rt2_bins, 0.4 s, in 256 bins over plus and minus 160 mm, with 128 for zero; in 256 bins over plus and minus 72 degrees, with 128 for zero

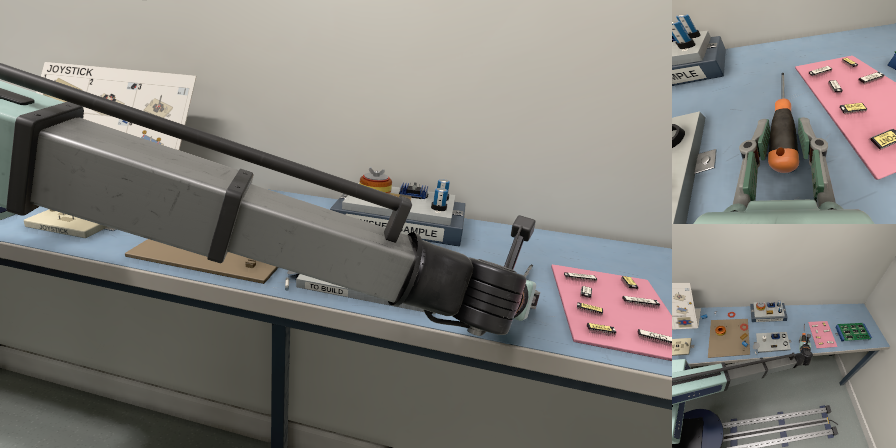R 843 413 24, 25 88 -41, 96 -28 0, 37. Base. Camera 734 -294 388, -23 90 -38, 96 27 6

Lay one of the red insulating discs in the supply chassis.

0 126 123 139 128 128 128 134 128 128 128
